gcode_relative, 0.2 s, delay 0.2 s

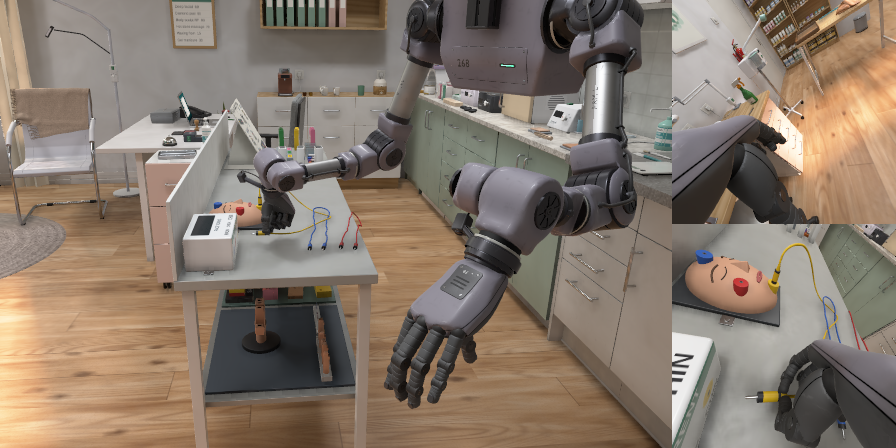R 381 -460 33, 29 8 -95, -77 -58 -28, 0, tips 14 38 108, 21 53 110, 5 45 63, -12 43 56, -28 40 51. L 592 425 184, 0 0 -100, -100 0 0, 96, tips 15 12 123, 26 -105 124, 5 -106 125, -16 -106 122, -40 -102 103. Base. Camera 997 823 559, -52 -79 -33, -84 55 1

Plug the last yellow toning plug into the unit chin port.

T1 G91 G1 X10.5 Y-7.0 Z-0.1 A0.0 B0.0 C0.0 S0.4
